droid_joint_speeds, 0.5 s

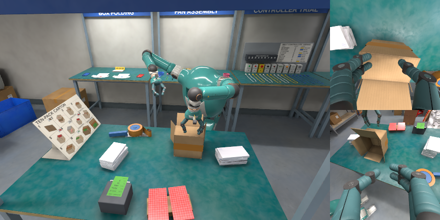R joints 169 93 -132 132 114 -24 94, 470 -102 276, 41 67 -61, 83 -56 -6, 20, tips 0 -19 146, 12 18 147, -12 18 147. L joints 121 59 -79 53 104 -102 148, 634 285 203, -9 -5 -99, 58 -82 -1, 59, tips 0 39 146, 12 -38 147, -12 -38 147. Torso joints 375. Base. Camera 1353 696 765, -67 -57 -46, -64 77 -1

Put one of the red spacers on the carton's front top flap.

[0.00, 0.00, 0.00, 0.00, 0.00, 0.00, 0.00, 0.84, 0.000, 0.000, 0.000, 0.000, 0.000, 0.000, 0.000, 0.000, 0.000, 0.00, 0.00, 0.00, -0.01, 0.00, 0.00, 0.00, 0.53, 0.000, 0.000, 0.000, 0.000, 0.000, 0.000, 0.000, 0.000, 0.000, 0.000, 0.099, -0.021, 0.376]
